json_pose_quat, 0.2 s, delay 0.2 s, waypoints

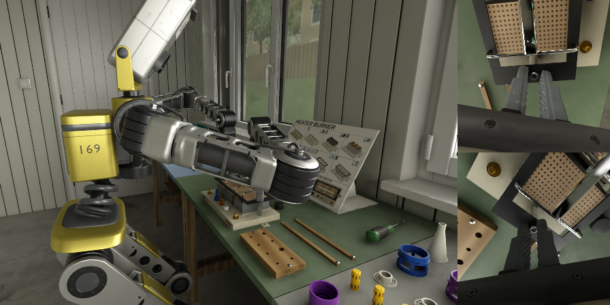R 374 -129 82, 2 0 -100, 59 81 1, 10. L 367 116 82, 0 0 -100, -96 28 0, 15. Base. Camera -6 -779 398, 38 89 -23, 92 -39 -1
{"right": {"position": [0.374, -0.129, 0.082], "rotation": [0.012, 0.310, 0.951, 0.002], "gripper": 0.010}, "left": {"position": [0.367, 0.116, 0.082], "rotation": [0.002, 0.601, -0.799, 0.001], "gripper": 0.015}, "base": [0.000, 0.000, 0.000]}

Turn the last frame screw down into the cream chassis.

{"right": {"position": [0.374, -0.129, 0.083], "rotation": [0.011, 0.546, 0.838, 0.003], "gripper": 0.000}, "left": {"position": [0.367, 0.115, 0.083]}}
